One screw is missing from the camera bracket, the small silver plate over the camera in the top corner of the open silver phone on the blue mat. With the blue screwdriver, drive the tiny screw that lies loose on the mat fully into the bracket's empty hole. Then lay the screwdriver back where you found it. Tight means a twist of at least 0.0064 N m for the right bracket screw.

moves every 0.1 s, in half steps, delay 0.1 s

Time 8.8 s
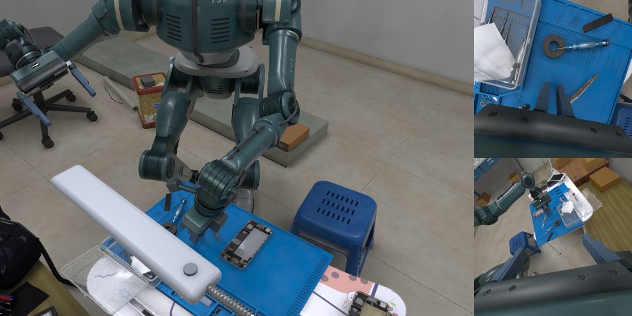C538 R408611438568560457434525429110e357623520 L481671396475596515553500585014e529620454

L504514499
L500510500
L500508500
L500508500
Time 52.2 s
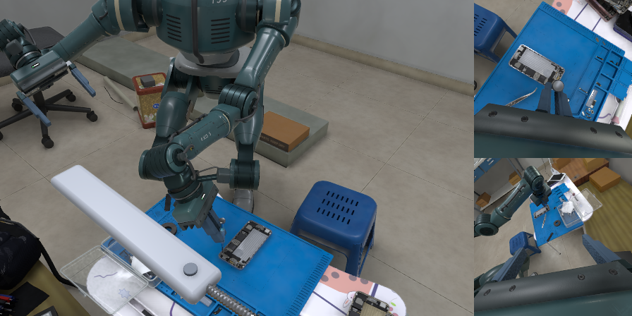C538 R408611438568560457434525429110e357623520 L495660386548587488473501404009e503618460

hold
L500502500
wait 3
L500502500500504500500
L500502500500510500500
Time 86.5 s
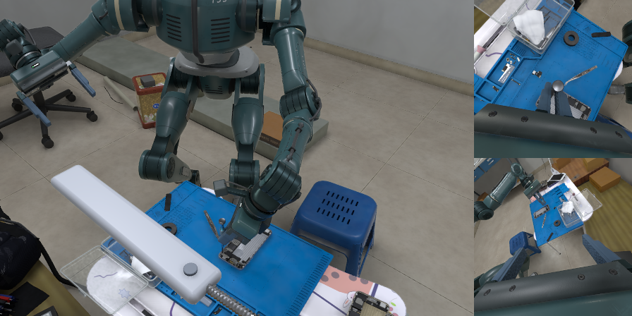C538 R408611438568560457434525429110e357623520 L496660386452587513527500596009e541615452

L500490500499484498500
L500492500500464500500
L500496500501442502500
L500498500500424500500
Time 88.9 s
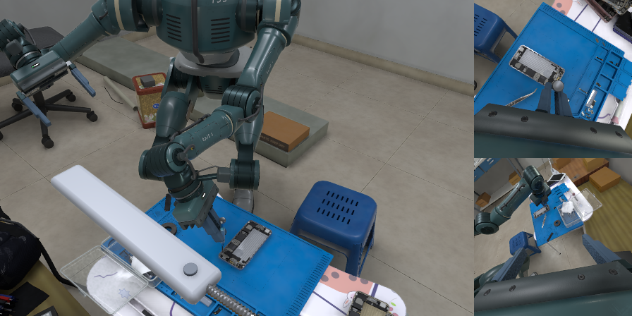C538 R408611438568560457434525429110e357623520 L496660386548587488473501404009e505618459

hold
L500502500
hold
hold
L501502502500504500500
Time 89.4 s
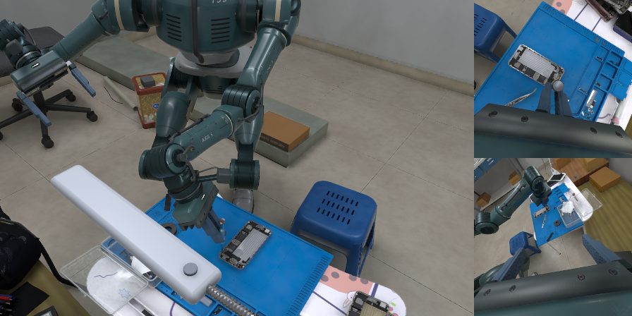C538 R408611438568560457434525429110e357623520 L496660386548587487473501404009e505618459

L501502502500508500500
L500502500500514500500
L502502499501518502500
L500502500500522500500
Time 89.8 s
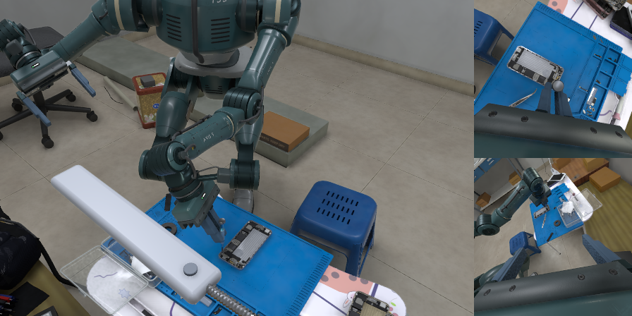C538 R408611438568560457434525429110e357623520 L495660386547587484466501406009e506620460

L500500500500526500500
L500502500502532499500
L502502501500534500500
L502502501500536500500
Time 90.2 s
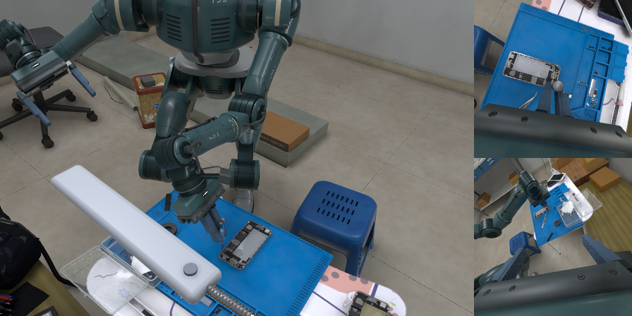C538 R408611438568560457434525429110e357623520 L496660386543587476451501413009e509626463

L502502499500538500500
L500502500500542500500e536528511
L500502500500542500500
L502502499502544499500
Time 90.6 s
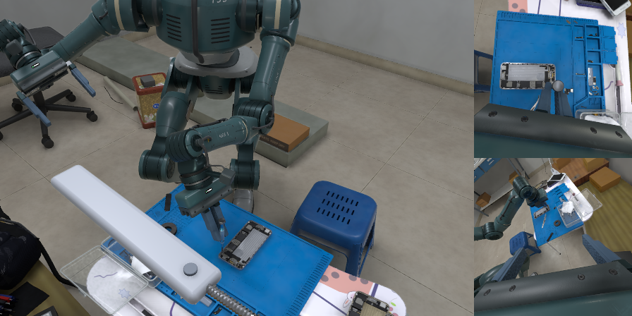C538 R408611438568560457434525429110e357623520 L496660386535587465429501430009e515633467

L502502499502548499500
L500500500500550500500
L500500500500552500500
L502500499500554500500
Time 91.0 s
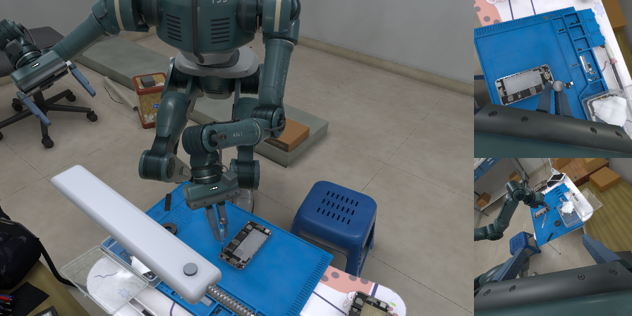C538 R408611438568560457434525429110e357623520 L496660386522587456410501457009e523638469

L502500499500558500500
L502500499501560502500
L502500499501562502500
L502500499500564500500
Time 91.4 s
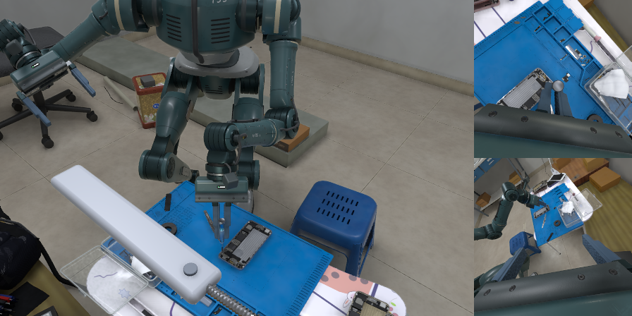C538 R408611438568560457434525429110e357623520 L496660386499587451400501503009e533640472

L500500500500564500500
L499500498500562500500
L501500498500560500500
L502500499500558500500
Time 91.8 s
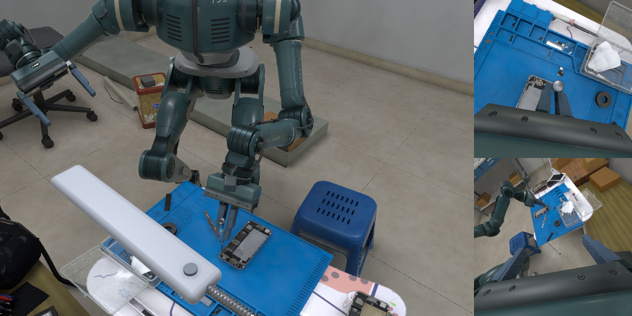C538 R408611438568560457434525429110e357623520 L496660386478587456411501546009e543639471

L502500499500556500500
L500500500500554500500
L500500500500554500500
L502500499500556500500
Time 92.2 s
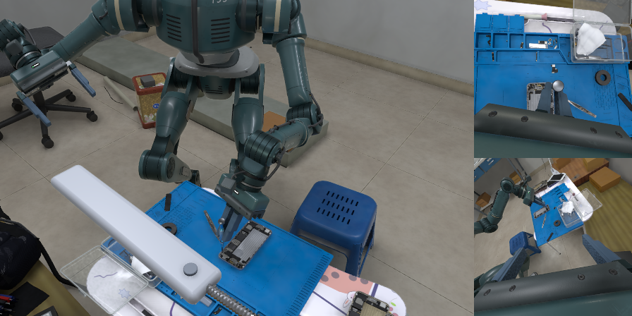C538 R408611438568560457434525429110e357623520 L496660386463587469437501577009e548635468

L501500498500556500500
L499500498500556500500
L500500500498554501500
L500500500498554501500
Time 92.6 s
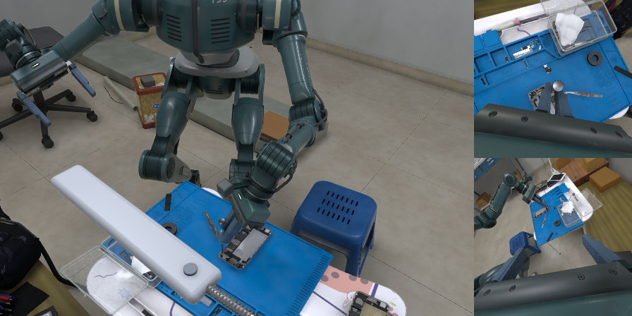C538 R408611438568560457434525429110e357623520 L496660386453587486472500596009e549629463

L500500500500550500500
L500500500500546500500
L500500500500540500500
L499500498499534498500
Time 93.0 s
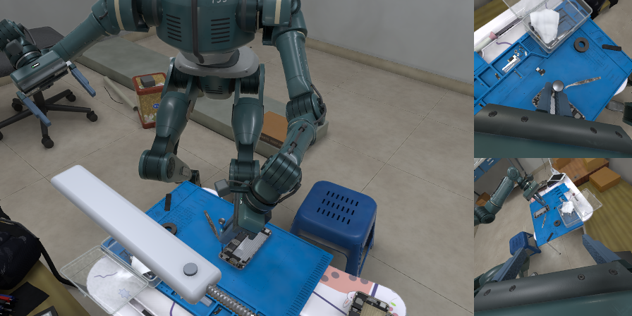C538 R408611438568560457434525429110e357623520 L496660386451587501503500600009e546622456

L500500500499528498500
L502500499498520501500
L500500500500514500500
L500496500500508500500
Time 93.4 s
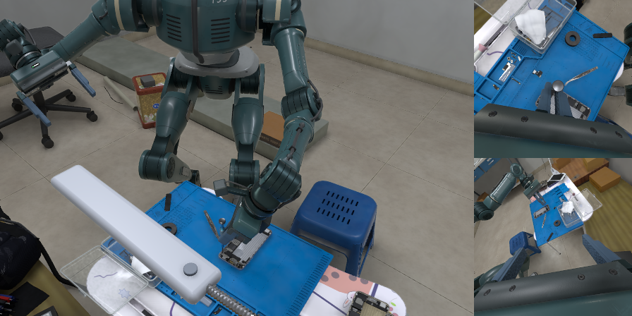C538 R408611438568560457434525429110e357623520 L497660386452587512525501597009e542616452

L500492500500500500500
L502492499500482500500
L500492500500464500500
L500496500500442500500
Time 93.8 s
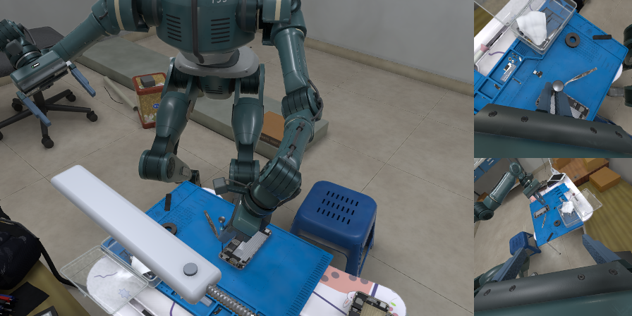C538 R408611438568560457434525429110e357623520 L497659386452587509519500598009e542616452

L498498501500424500500
L499500502500408500500
L500498500500398500500
L498500501501392502500
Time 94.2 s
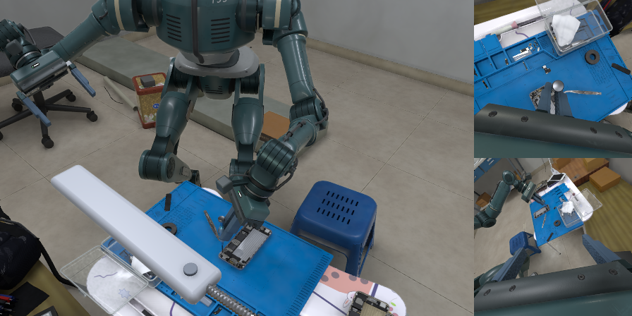C538 R408611438568560457434525429110e357623520 L497658386455587481463501593009e549628462

L498500501501392502500
L499500502502392499500
L498500501502392499500
L498500501500392500500
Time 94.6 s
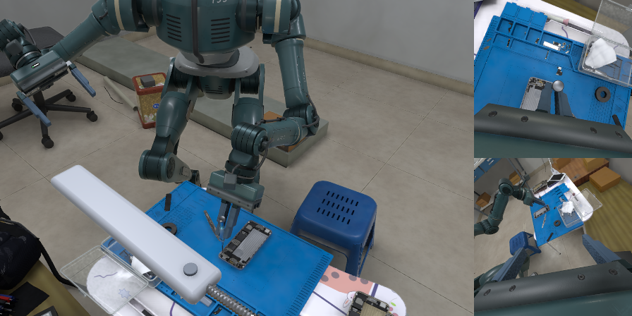C538 R408611438568560457434525429110e357623520 L496658386481587455409501541009e546637469

L498500501500392500500
L498500501499390498500
L498500501499390498500
L500500500499392498500
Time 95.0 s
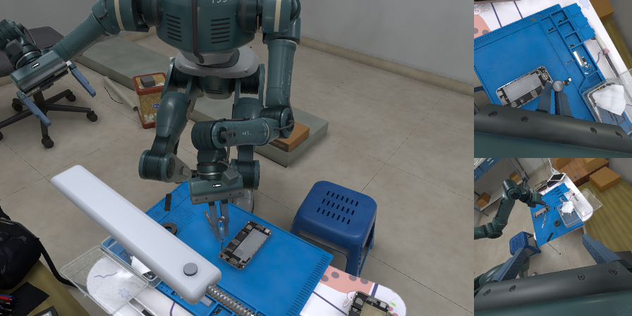C538 R408611438568560457434525429110e357623520 L496658386518587455406501465009e529638469

L500500500500398500500
L500500500498410501500
L500502500498424501500
L499502498500444500500
